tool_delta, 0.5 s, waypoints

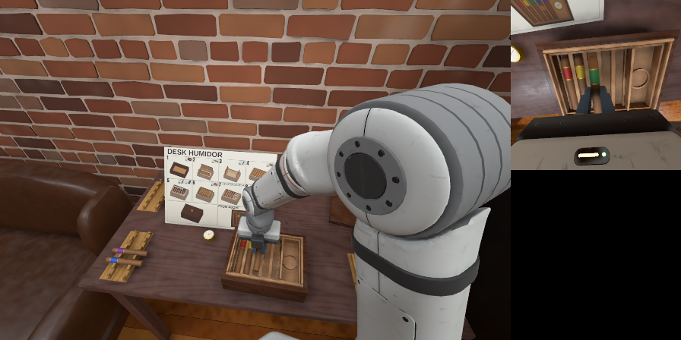R 11 601 353, 0 100 0, 99 0 -16, 16. Base. Camera 707, 0 64 77, 100 0 0

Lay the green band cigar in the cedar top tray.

R500500529500500500494 B500500500
